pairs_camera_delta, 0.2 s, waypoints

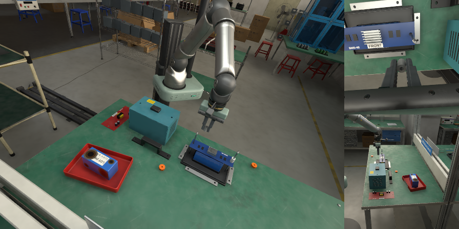R 153 60 745, -17 76 63, -89 -40 24, 15. Base. Camera 662, 17 -76 -63

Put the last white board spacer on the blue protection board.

position x=-21 y=-14 z=-32 rotation rx=+0.1 ry=+0.0 rz=+0.2 grip=-15 | base forward=+0 left=+0 turn_left=+0.0
